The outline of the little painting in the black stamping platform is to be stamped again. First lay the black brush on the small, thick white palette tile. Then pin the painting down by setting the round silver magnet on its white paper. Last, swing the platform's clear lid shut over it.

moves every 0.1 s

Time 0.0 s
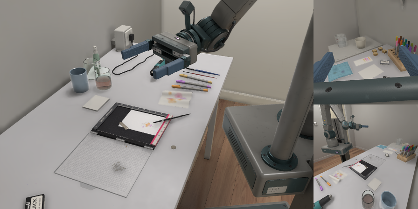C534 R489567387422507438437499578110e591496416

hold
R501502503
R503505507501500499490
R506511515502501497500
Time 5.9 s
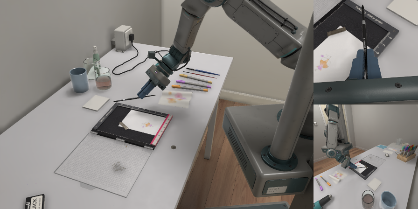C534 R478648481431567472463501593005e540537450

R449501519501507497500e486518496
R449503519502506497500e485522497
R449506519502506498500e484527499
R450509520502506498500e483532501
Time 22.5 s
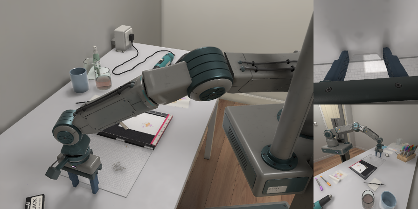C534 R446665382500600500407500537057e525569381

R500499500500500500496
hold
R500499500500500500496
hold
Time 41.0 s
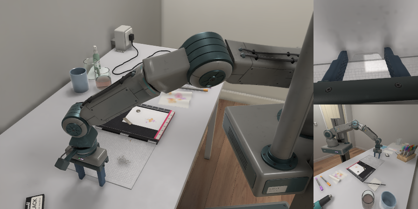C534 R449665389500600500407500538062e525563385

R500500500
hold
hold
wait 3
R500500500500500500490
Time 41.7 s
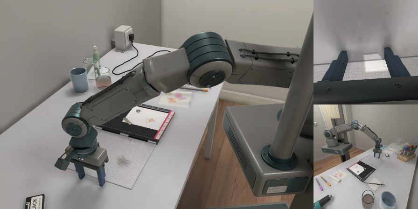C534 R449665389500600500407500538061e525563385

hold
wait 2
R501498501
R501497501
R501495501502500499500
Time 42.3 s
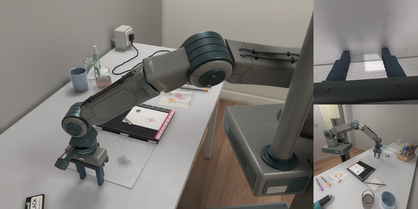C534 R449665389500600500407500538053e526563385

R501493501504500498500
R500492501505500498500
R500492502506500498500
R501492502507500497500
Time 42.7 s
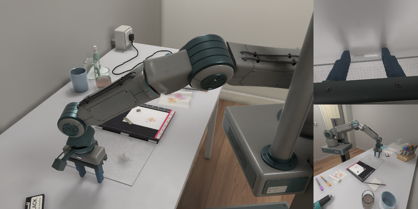C534 R449662389503600507407500538052e526564382

R501491501508500497500
R501490501508500497500
R501491502508500497500
R501493501507500497500
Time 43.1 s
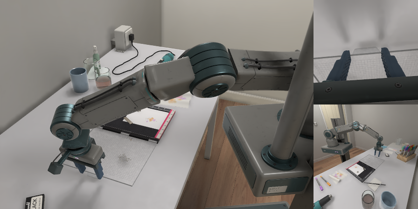C534 R450658390507598518407500538052e526567379

R500495501504500498500
hold
hold
hold
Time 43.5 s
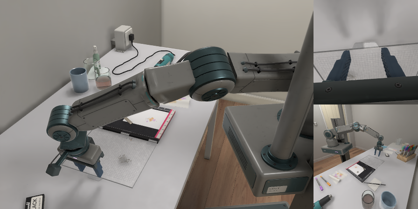C534 R450657390509597522407500538052e526569379

R500501499498500501503
R500504499495500502508
R500507498492500503500
R499510498489500505500
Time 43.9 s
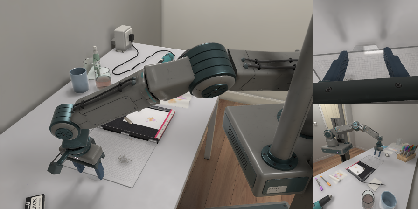C534 R449659390507599515407500537060e526566380

R499511498488500505500
R501511500490500504500
R500508501493500503500
R501505501496500502503
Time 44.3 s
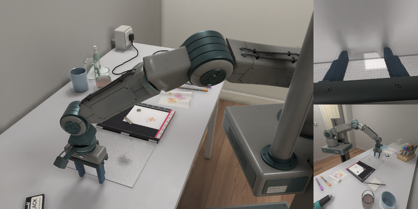C534 R449663390501600501407500537060e526562385

R500502501
hold
hold
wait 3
R501501500
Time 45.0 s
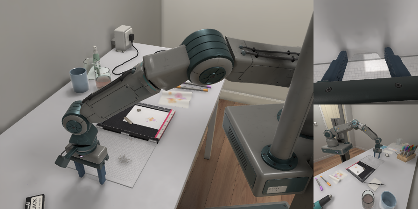C534 R449664390500600500407500538063e526562385

R502502501
R502503501
R501503501
R500504501
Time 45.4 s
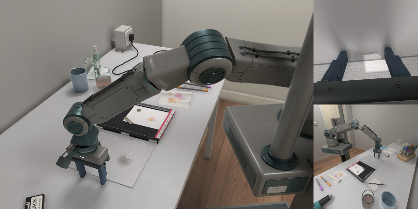C534 R450665390500600500407500538063e526562385

R500504501
R500500500
hold
hold
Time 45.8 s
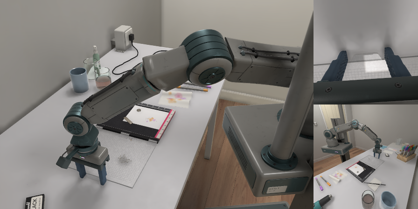C534 R450665390500600500407500538063e525562386

hold
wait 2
R501500501500500500497
R501500502
R501500502500500499497
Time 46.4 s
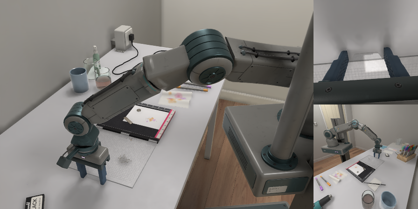C534 R450665390500600500407500538057e525562386

hold
R500500500500500500497
hold
R500500501500500500497
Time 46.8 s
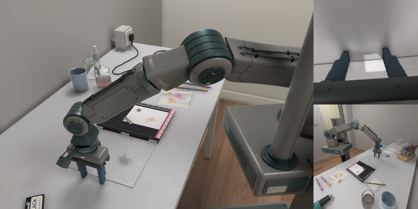C534 R450665390500600500407500537054e525562386

hold
R501500501500500500497
hold
R500500500500500500497
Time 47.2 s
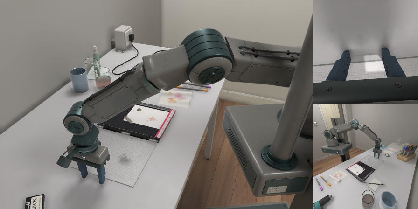C534 R450665390500600500407500537052e525562386

R500500500
R500500500501500500497
hold
R501500500500500500497
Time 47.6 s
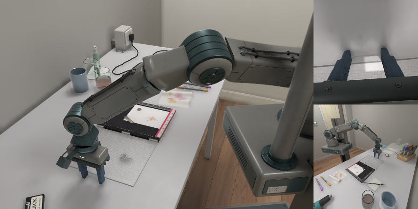C534 R450665390500600500407500537048e525562386

hold
R501500501500500500497
hold
R500500501500500500497
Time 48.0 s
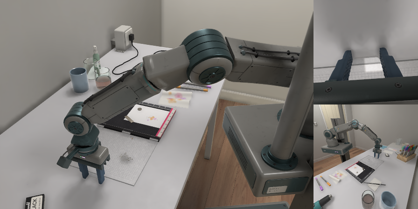C534 R450665390500600500407500537046e525562386

hold
R500500500500500500497
hold
R501500500500500499497
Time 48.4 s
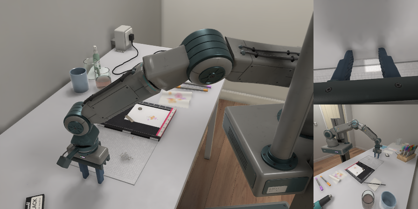C534 R450665390500600500407500538040e525562386

hold
R500500500500500500497
hold
R500500500500500500497
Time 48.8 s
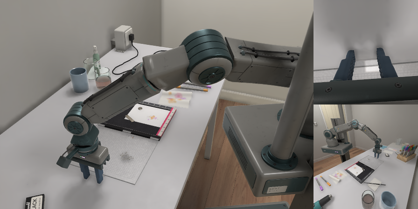C534 R450665390500600500407500537033e525562386

hold
R501500500500500500497
hold
R500500500500500500497
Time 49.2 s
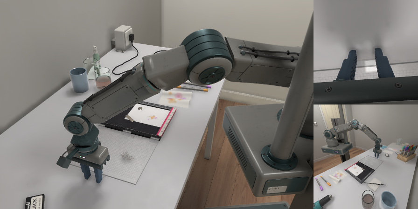C534 R450665390500600500407500537028e525562386

hold
R500500501500500500497
hold
R500500500500500500497
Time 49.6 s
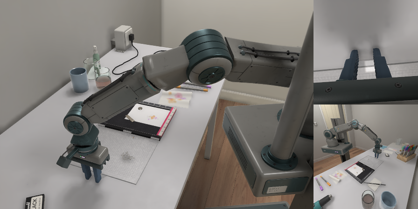C534 R450665391500600500407500537021e525562386

hold
R500500500500500500497
hold
R500500500500500500497
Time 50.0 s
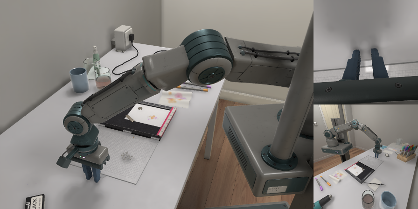C534 R450665391500600500407500537015e525562386

hold
R500500500500500500497
hold
R501500500500500500497
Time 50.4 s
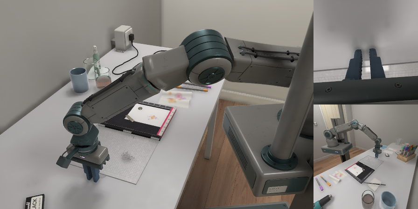C534 R450665391500600500407500537008e525562386

hold
R500500500500500500497
R500500500
hold
R500498500
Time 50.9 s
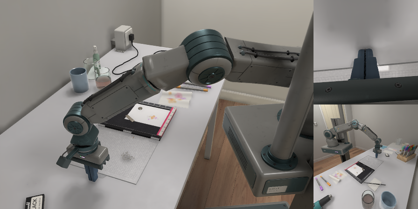C534 R450665391500600500407500537001e525562386

R500496501500500500507
R500492506
R501488514500500500511
R501486526
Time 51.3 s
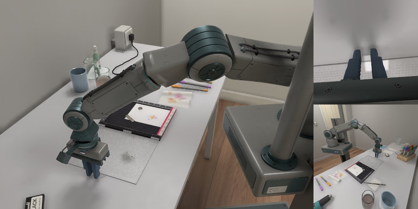C534 R450662393500600500407500537016e526560387

R500486538500500500512
R500489547
R500492552500499500510
R500494553
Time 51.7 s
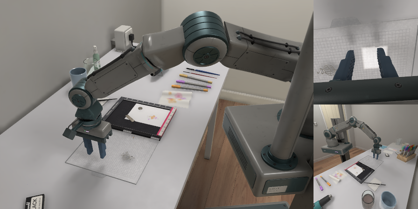C534 R450658412500600500407500537038e525556397

R500495554500500500504
R501497554
R501498554
R500499554500499500500
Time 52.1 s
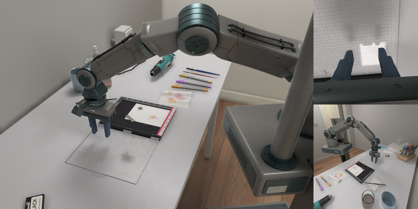C534 R450656435500600500407500537042e523556411

R500500554
R500503553e495515530
R500505551
R500508544
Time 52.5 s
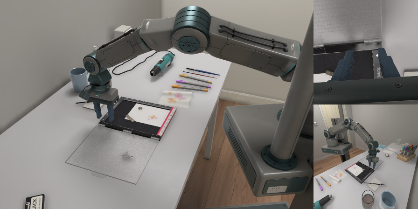C534 R449657458500600500407500536042e521561424

R501509534
R500509521
R500506510
R500504504
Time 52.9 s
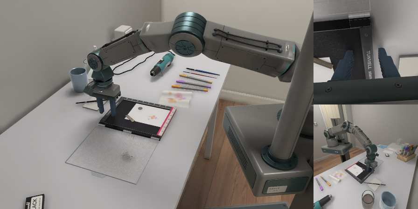C534 R449661469500600500407500536042e521567432

hold
hold
hold
hold
R499501500
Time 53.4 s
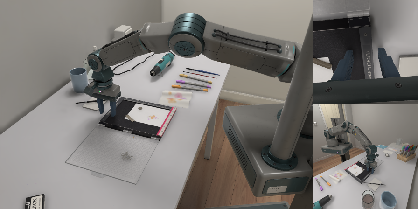C534 R449661469499600500407499536042e521567432

R498503501500499499500
R499505501
R500506500500500500500
R501506500
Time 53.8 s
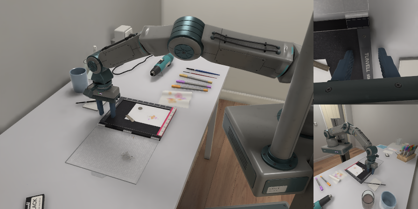C534 R449663469500600500406500535042e520570433

R500505500
R500500500
hold
hold
hold
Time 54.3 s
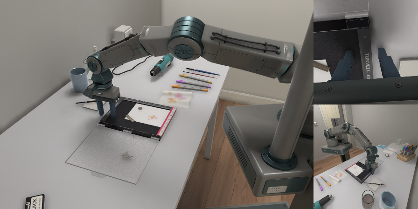C534 R449663469500600500406500535042e520570433

hold
hold
R500500500500500500468
hold
hold
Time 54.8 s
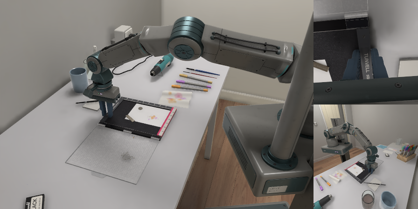C534 R449663469500600500406500535018e520570433

hold
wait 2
R501500498500499500500
R501500495500498500500
R503500489500496500500
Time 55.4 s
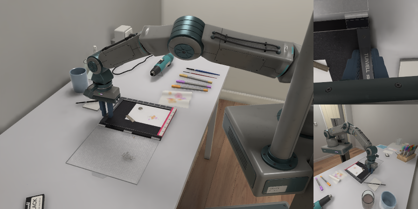C534 R449663468500600500406500534019e520569432

R504500483500493500500
R506499477500491500500
R508499473500489500500
R509499471499488500500
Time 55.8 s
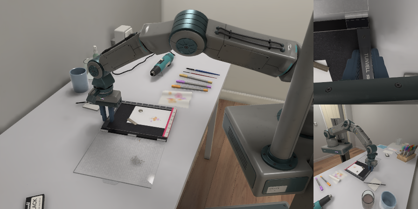C534 R451663460499600501402499522019e521563426

R510499470499487499500
R510499469499486499500
R511499470500486499500
R512499471500485500500
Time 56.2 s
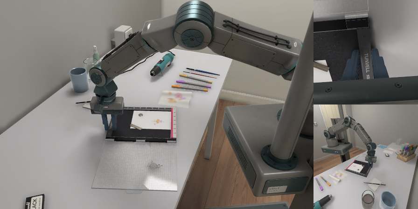C534 R455663447500600500400500502019e523555419

R513499471500484500500
R513499472500483499500
R514499473499483499500
R516499475499483499500
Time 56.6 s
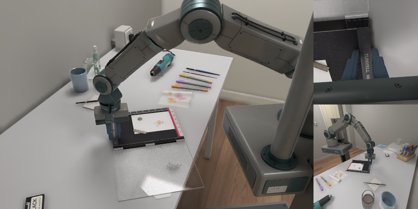C534 R461663434500600500403500477019e526549414

R517499478500484499500
R514499482500486499500
R511499487500489499500
R508499493500492499500
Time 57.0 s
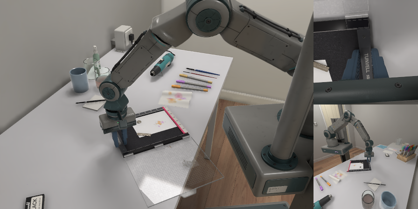C534 R467663426500600501410500457019e528544411

R506499496500495500500
hold
hold
hold
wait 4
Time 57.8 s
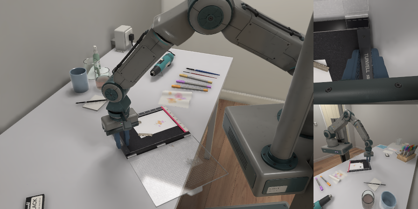C534 R469663425500600501412500453019e529542411

R500498501500500500513
hold
R500499500
hold
